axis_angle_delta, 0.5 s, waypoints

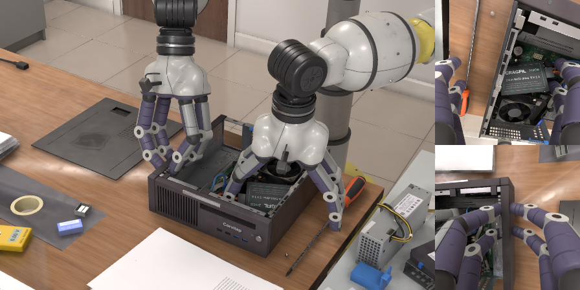R 999 119 81, 30 22 -93, 11 -97 -20, 10, tips 28 -20 235, 29 16 232, -29 20 232, -29 -7 232. L 926 366 40, -6 -3 -100, 38 -92 1, 202, tips 29 116 235, 29 -115 234, -29 -116 235, -29 116 235. Camera 1924 924 930, -67 -50 -55, -61 79 2

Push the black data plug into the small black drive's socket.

right position: 0.1 -0.1 0.1; rotation: 0.87 -0.14 -0.47 1.1; gripper: 0.0; thumb: 0.1 3.0 -1.4; index: 0.1 -3.9 -2.2; middle: 0.1 -3.8 -2.0; ring: 0.1 3.1 -1.7
left position: -0.3 0.4 -0.1; rotation: 0.57 0.41 -0.71 0.8; gripper: 20.1; thumb: 0.1 -0.4 0.1; index: 0.0 0.0 0.0; middle: 0.0 0.0 0.0; ring: 0.0 -0.2 0.1
